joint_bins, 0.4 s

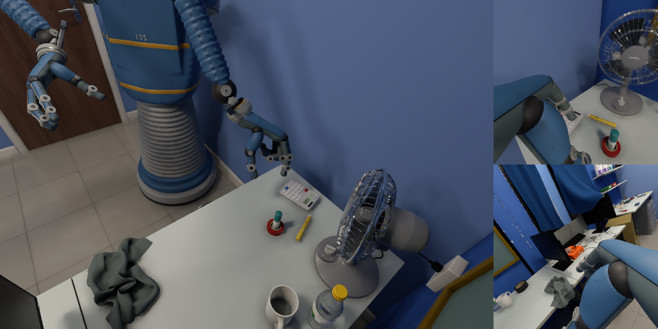R joints 126 27 32 129 -4 49 20, 658 -17 316, 28 78 -56, 95 -31 4, 154, tips 26 -17 196, 37 167 199, 7 168 200, -22 168 194. L joints 120 -2 -27 98 108 18 -3, 707 665 176, 45 14 -88, 31 -95 0, 52, tips 26 -21 198, 26 -128 200, 11 -70 119, -18 -64 106. Torso joints 298. Camera 1355 623 817, -72 -4 -69, -12 99 6

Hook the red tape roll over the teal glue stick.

done
